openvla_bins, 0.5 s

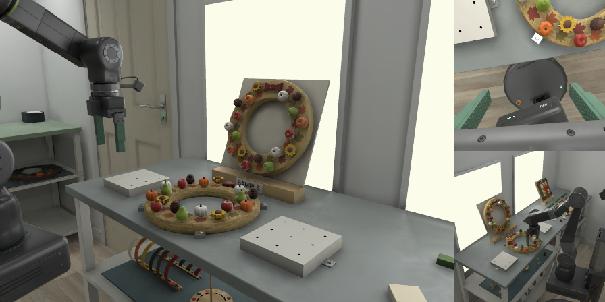R -301 -19 899, 0 97 23, 67 17 -72, 110. Base. Camera 384, 0 -97 -23

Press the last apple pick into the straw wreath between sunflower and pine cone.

done
